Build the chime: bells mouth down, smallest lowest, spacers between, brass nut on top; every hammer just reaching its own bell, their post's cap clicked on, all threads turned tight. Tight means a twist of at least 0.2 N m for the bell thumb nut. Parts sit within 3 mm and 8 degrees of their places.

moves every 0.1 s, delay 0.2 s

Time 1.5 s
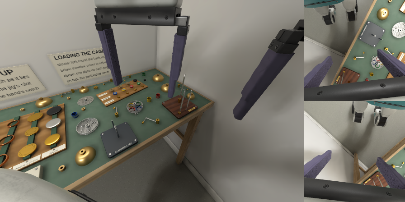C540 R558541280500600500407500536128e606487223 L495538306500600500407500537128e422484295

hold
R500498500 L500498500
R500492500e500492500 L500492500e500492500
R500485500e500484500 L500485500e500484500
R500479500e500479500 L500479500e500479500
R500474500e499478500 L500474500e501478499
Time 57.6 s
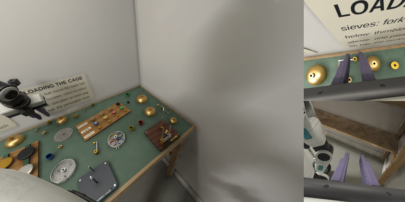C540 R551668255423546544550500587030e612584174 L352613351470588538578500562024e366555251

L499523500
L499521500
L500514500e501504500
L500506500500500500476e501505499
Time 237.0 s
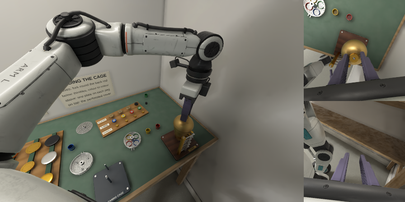C540 R551668256423546544550500587030e612584174 L535586326500600500546500589033e460514316

L500500500500444500500e502489495
L500500500500444500500
L500500500500445500500e503489494
L500500500500445500500
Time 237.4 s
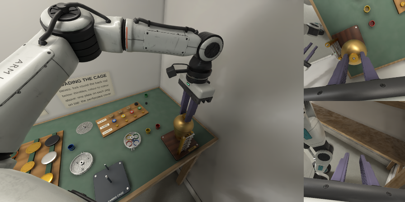C540 R551668256423546544550500587030e612584174 L535587326500600500465500594033e461510315

L500499500500445500500
L500500500500445500500e503489493
L499501500500445500500
L500500500500448500500e503489492
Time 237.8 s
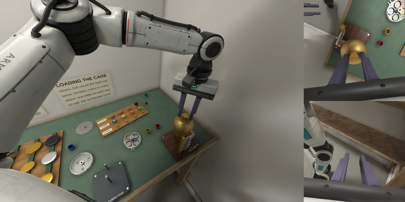C540 R551668256423546544550500587030e612584174 L535586326500600500404500527033e463505311

L500500500500468500500
L500499500500489500500
hold
L500500500
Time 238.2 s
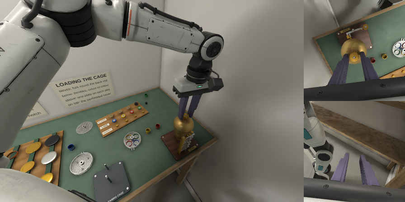C540 R551668256423546544550500587030e612584174 L535586326499600500405499469033e464502309

hold
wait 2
L500501499
hold
hold
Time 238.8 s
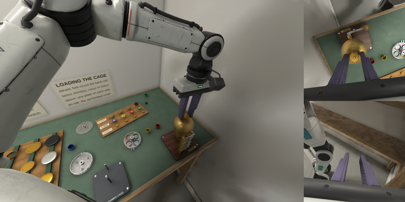C540 R551668256423546544550500587030e612584174 L535586326499600500405499468033e464502309

hold
L499500500500501500467
L500500500500505500500
L500500500500523500500
L500500500500543500500e496508506
L500500501500552500500
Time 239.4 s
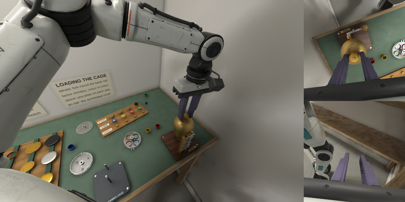C540 R551668256423546544550500587030e612584174 L535586326499600500403499475033e464503310

L500500501500554500500e496511507
L500500500500555500500
L499500500500556500500e498509505
L499500500500555500500
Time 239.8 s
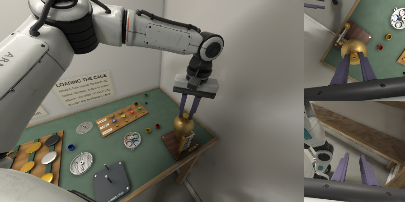C540 R551668256423546544550500587030e612584174 L535586326500600500409500541024e462506313

L499500500500555501500
L499500500500555501500e499509504
L499500501500555500500
L499500501500556500500e498508504
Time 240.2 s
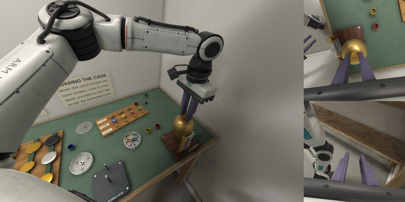C540 R551667256423546544550500587030e612583173 L535586326500600500470500595024e461511315

L499500501500556500500
L499500501500555500500e499507503
L499500501500555500500
L499500501500555500500e499508503
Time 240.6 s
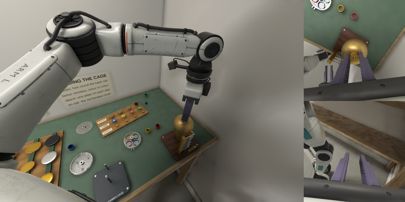C540 R551668256423546544550500587030e612584174 L535587326500600500559500580024e460516317

L499500501500555500500
L499500501500555500500e499506502
L499500502500555500500
L499500502501555500500e500506502
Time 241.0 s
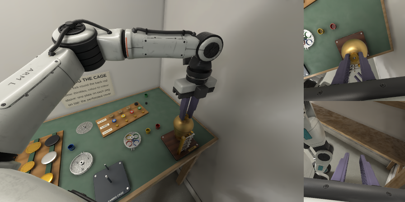C540 R551668256423546544550500587030e612584174 L535587325500600500598500521024e460519318

L500500502501555500500
L500500501500555500500e500505501
L500500501500551500510
L500500501500532500509
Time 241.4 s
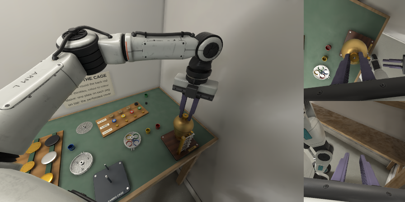C540 R551668256423546544550500587030e612584174 L535587326500600500581500441024e460522319

L500500501500507500500
L500500501500478500500e500495499
L500501500500457500500
L501500500500447500500
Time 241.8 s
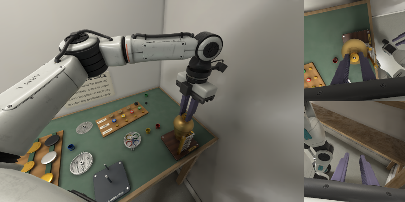C540 R551667256423546544550500587030e612583174 L535586326500600500546500411034e460523319

L501500499500445500500e500493498
L500500500500445500500
L500500500500445500500e500491497
L500500500500445500500
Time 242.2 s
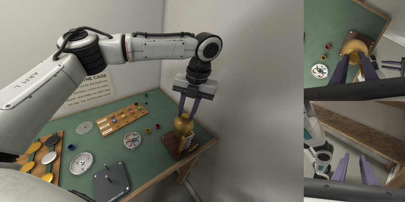C540 R551668256423546544550500587030e612584173 L535587326500600500593500464033e460521319

L500500500500445500500
L500500500500444500500e501491497
L500500500500444500500
L500500500500445500500
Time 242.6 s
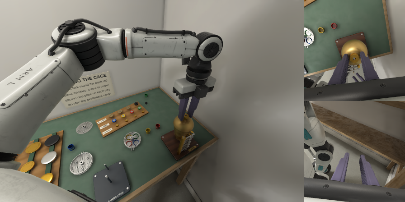C540 R551668256423546544550500587030e612584174 L535587326500600500589500545033e460518318

L499500500500445500500e501490496
L499500500500445500500
L500499500500445500500
L500500500500445500500e503491496
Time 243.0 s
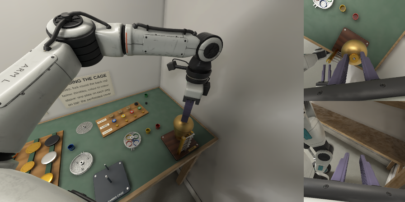C540 R551668256423546544550500587030e612584173 L535587326500600500516500599033e461512316

L500500500500444500500
L500500499500444500500e503489494
L500500500500445500500
L500500500500445500500e503490494
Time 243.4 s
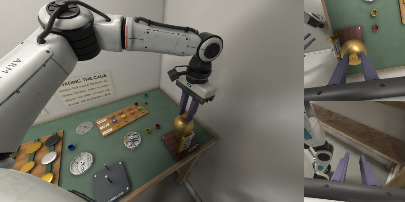C540 R551668256423546544550500587030e612584174 L535587326500600500438500578033e462509314

L500500500500445500500
L500500500500445500500e503489493
L500500500500449499467
L500500500500468500500
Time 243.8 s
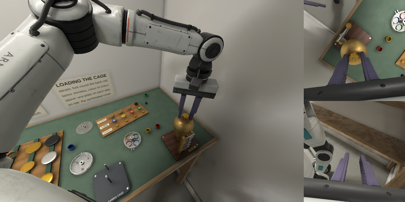C540 R551668256423546544550500587030e612584174 L535587326499600500401499517033e463505312

L500500500500493500500
L500500500500522500500e499503502
L499500499500544500500
L499501499500553500500e497510507
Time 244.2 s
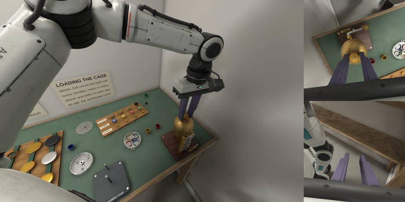C540 R551668256423546544550500587030e612584174 L535587326500600500404500470025e464503310

L499502499499555500500
L499503499499556501500e497513507
L499504500500556501500
L498504500500556501500e498511505
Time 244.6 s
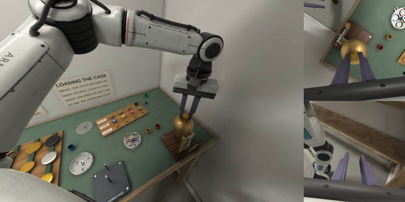C540 R551668256423546544550500587030e612584174 L535587326500600500409500541024e462507313

L498504500500555501500e498509504
L498504500500555501500e498510505
L498504500500556501500e498511505
L498504501500556501500e498510504
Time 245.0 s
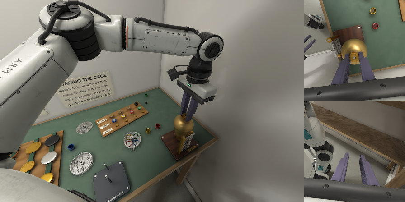C540 R551668256423546544550500587030e612583174 L535587326500600500479500598024e461512316

L498504501500556501500e498510504
L498504501500556501500e498510504
L498504501500555500500e499510504
L498504502500555500500e499509503
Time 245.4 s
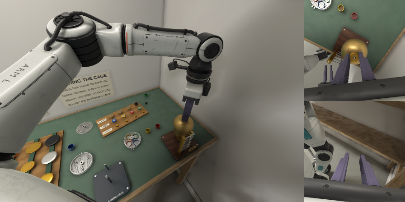C540 R551668256423546544550500587030e612584174 L535587326500600500559500581024e460516317

L499504501500556500500e499509503
L500504500501557501500e500510503
L500503500501557501500e500508502
L499503500500557500500
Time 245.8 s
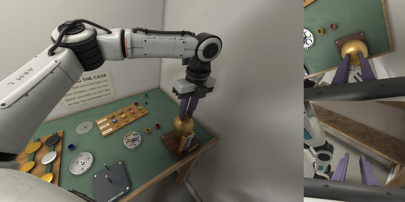C540 R551668256423546544550500587030e612584174 L535587326501600500597499522024e460518318

L499502500499557500500e499507502
L499502500500557500500
L499502500500553500500
L499501500500534500500
